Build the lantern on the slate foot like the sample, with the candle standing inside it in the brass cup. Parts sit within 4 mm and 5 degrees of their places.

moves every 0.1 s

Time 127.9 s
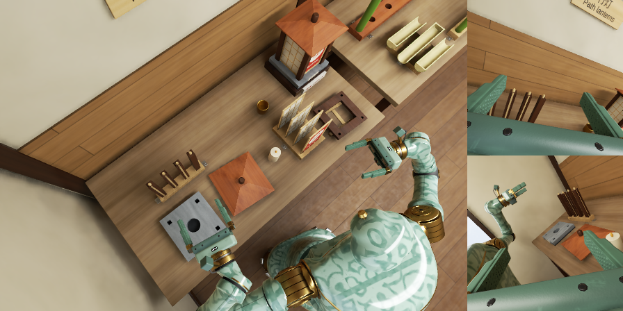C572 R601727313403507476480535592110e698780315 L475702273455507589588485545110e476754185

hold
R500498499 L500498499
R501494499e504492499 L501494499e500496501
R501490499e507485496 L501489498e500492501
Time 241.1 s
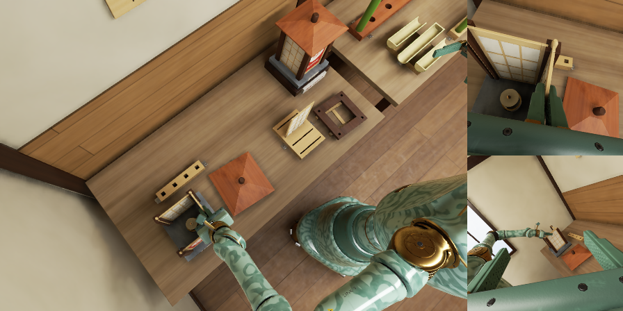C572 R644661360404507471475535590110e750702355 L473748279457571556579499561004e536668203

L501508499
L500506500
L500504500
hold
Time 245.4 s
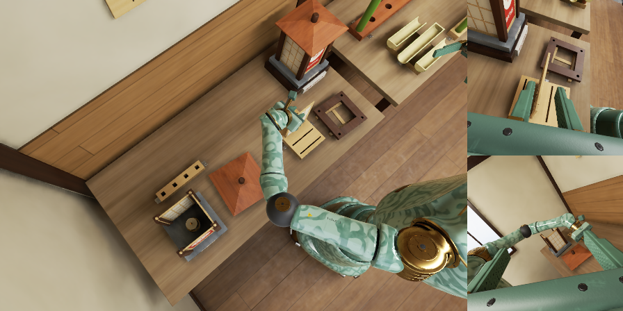C572 R645661360404507471475535590110e750702355 L564742368559566546565495424030e534690272

L505508505
hold
L500500499
hold
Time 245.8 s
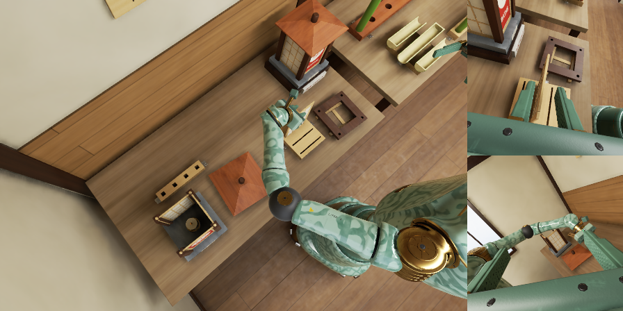C572 R645661360404507471475535590110e750702355 L566744370560566545563495423030e535692275

L500500500
L502505502
L506512504
L509518506
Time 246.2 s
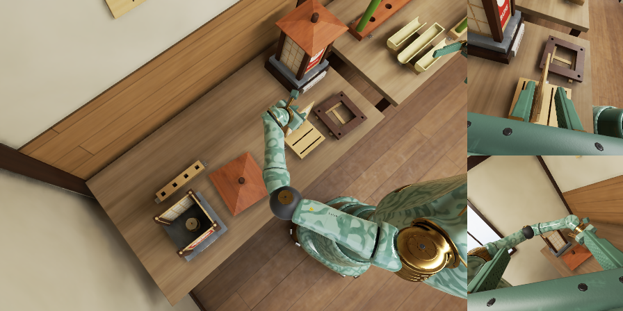C572 R645661360404507471475535590110e750702355 L567747371560566545563495423030e536693276

L510521507
L509519506
L507515505501500501500
L504509503
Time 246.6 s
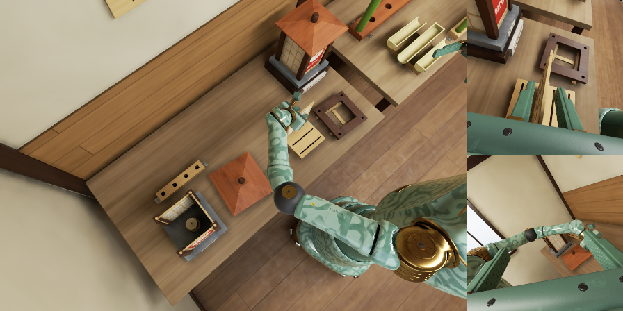C572 R645661360404507471475535590110e750702355 L571755373560566545563495423030e540698280

L502503501
hold
L500500499500500500470
hold
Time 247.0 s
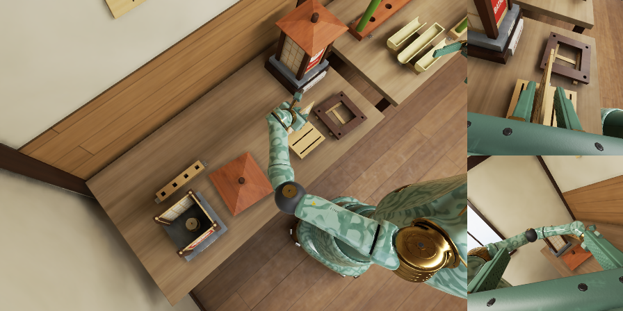C572 R645661360404507471475535590110e750702355 L571756374560566545563496423028e540698280

hold
hold
L500498500
L500492500
L500483500
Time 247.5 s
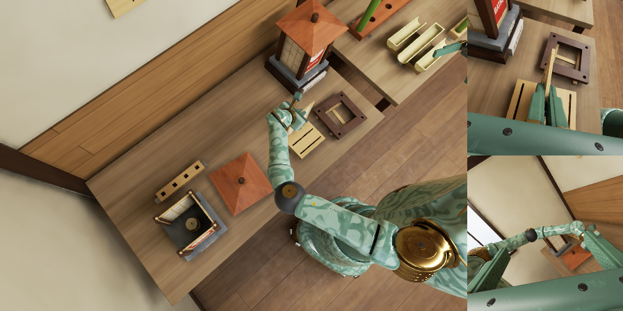C572 R645661360404507471475535590110e750702355 L571755374560566545563496423004e540698280

L499472500e492482497
L498465498500499500500
L491463488500496500500
L482465474500492500500
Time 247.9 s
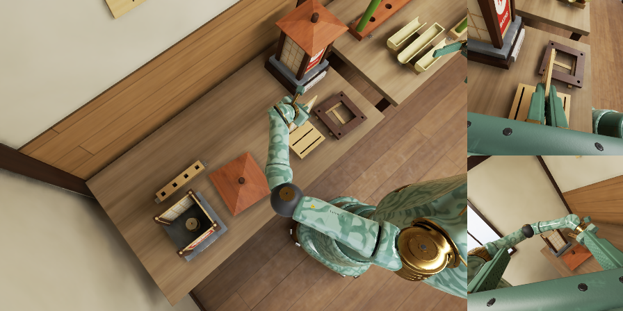C572 R645661361404507471475535590110e750702355 L569742372558567547566496425004e535689275

L476467465500489499500
L474469461500488499500
L473471460500488500500
L473472460500488500500
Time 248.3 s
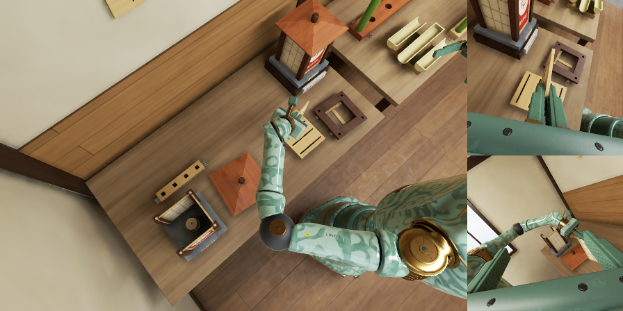C572 R644661360404507471475535590110e750702355 L558728356548567557578496438004e526681254

L473472460500488500500
L472472460500488500500
L472472460500488500500
L472472460500488500500
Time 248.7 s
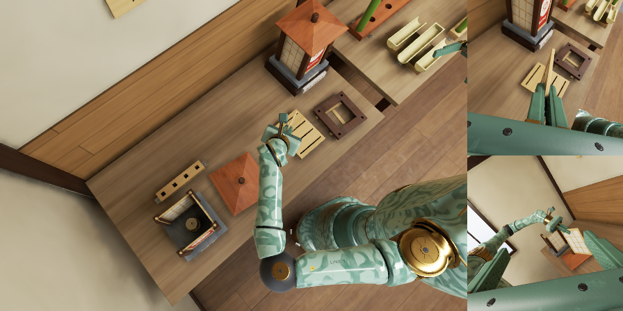C572 R645661360404507471475535590110e750702355 L546716339537567565588496453004e526674231

L472472460500488501500
L472472460500488501500
L471472460500488500500
L471472460500488500500
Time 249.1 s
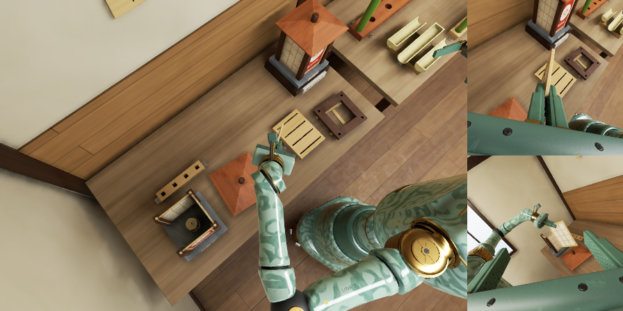C572 R645661360404507471475535590110e750702355 L533704322524567570595497470004e531669212

L469474459500487500500
L467476460500486500500e519498468
L462481461500486501500e518500473
L457487463500486501500e515501479
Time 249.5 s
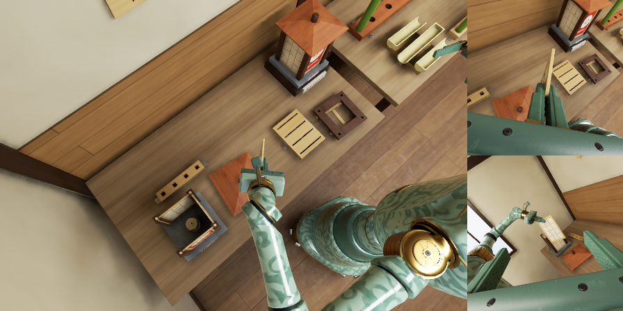C572 R645661360404507471475535590110e750702355 L519694305509567574599498490004e539668197

L454492465500486501500
L452497467500485500500
L451499468499485500500
L451499468499485501500
